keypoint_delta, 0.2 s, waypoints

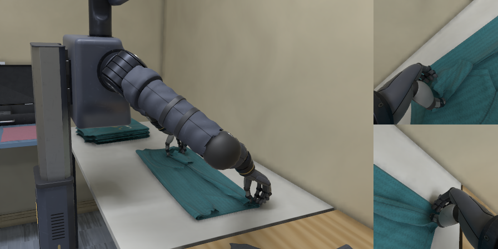R 269 583 1133, -1 100 0, 90 1 44, 10, tips 15 34 124, 21 59 125, 4 59 126, -13 60 122, -28 62 109. L -24 568 1543, 3 100 2, -90 3 -44, 60, tips 15 -9 125, 21 -84 125, 4 -85 125, -13 -85 122, -28 -87 110. Base. Camera 603, 1 27 96, 100 -5 0

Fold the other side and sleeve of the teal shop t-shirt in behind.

R500501500504499502496499498t500502500i500500500m500500499r500500500l501500500 L500500500504500502496500498t500496500i500502500m500501500r500506500l500506500 B500500500
